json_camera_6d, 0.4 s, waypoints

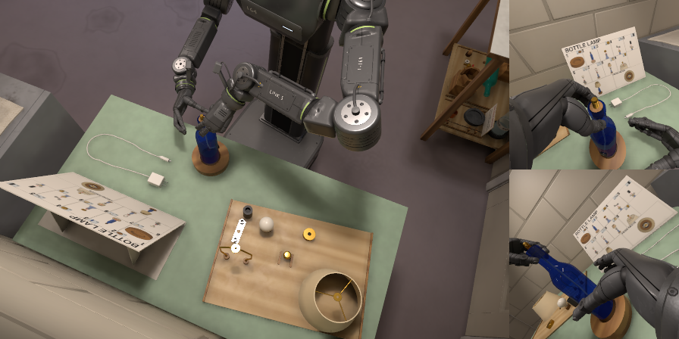R -184 -155 1129, 68 69 -24, -73 62 -28, 81, tips 13 -9 104, 18 87 105, 3 88 105, -10 88 102, -24 86 87. L -141 -128 1006, -46 13 88, 43 -83 35, 22, tips 12 -21 104, 20 -55 105, 5 -55 105, -8 -35 47, -18 -35 43. Base. Camera 1126, 2 -39 -92
{"right": {"position": [-0.184, -0.155, 1.129], "rotation": [0.048, -0.368, -0.929, -0.731, 0.620, -0.283], "gripper": 0.081, "thumb": [0.013, -0.009, 0.104], "index": [0.018, 0.087, 0.105], "middle": [0.003, 0.088, 0.105], "ring": [-0.010, 0.088, 0.102], "little": [-0.024, 0.086, 0.087]}, "left": {"position": [-0.141, -0.128, 1.006], "rotation": [-0.777, -0.543, -0.320, 0.434, -0.829, 0.352], "gripper": 0.022, "thumb": [0.012, -0.021, 0.104], "index": [0.020, -0.055, 0.105], "middle": [0.005, -0.055, 0.105], "ring": [-0.008, -0.035, 0.047], "little": [-0.018, -0.035, 0.043]}, "base": [0.000, 0.000, 0.000]}

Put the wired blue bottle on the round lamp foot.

{"right": {"position": [-0.185, -0.155, 1.129], "rotation": [0.049, -0.367, -0.929, -0.731, 0.620, -0.284], "gripper": 0.081, "thumb": [0.013, -0.009, 0.105], "index": [0.018, 0.087, 0.105], "middle": [0.003, 0.089, 0.105], "ring": [-0.011, 0.088, 0.102], "little": [-0.024, 0.086, 0.087]}, "left": {"position": [-0.141, -0.123, 1.016], "rotation": [-0.780, -0.541, -0.314, 0.435, -0.830, 0.350], "gripper": 0.007, "thumb": [0.015, -0.047, 0.095], "index": [0.018, -0.040, 0.100], "middle": [0.005, -0.043, 0.099], "ring": [-0.008, -0.036, 0.047], "little": [-0.018, -0.035, 0.042]}, "base": [0.000, 0.000, 0.000]}
